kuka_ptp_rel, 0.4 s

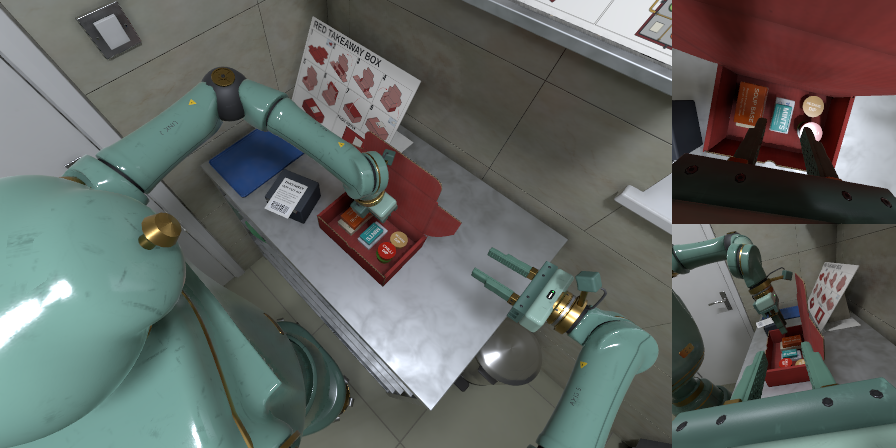R joints 48 46 -34 72 163 -101 128, 509 -229 1100, -2 98 -21, 100 2 2, 45. L joints 95 15 -105 95 100 -88 109, 493 32 1004, 26 1 -97, 0 -100 -1, 45. Torso joints 398. Base. Camera 181 -191 1670, 29 35 -89, 72 -70 -4

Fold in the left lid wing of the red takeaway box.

R: PTP_REL {A1 0.68, A2 -0.39, A3 -2.03, A4 -2.29, A5 0.94, A6 -0.26, A7 -1.52}
L: PTP_REL {A1 -1.53, A2 -0.29, A3 0.38, A4 -1.76, A5 -0.06, A6 0.32, A7 -1.57}
SET_torso({t1 15.1})
